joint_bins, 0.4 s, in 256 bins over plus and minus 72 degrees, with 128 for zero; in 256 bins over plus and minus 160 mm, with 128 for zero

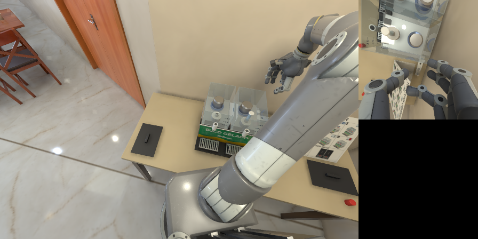R joints 59 29 20 83 -29 77 -50, 507 -427 400, 10 -2 -100, 98 -19 10, 45, tips 0 -35 176, 30 31 178, 0 33 178, -30 -16 152. Torso joints 823. Base. Camera 10 146 921, 56 -8 -82, -15 -99 0

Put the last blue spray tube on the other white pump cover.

129 150 133 103 117 138 79 75 128 128 128 128 128 128 128 128 128 128 128 128 128 128 128 128
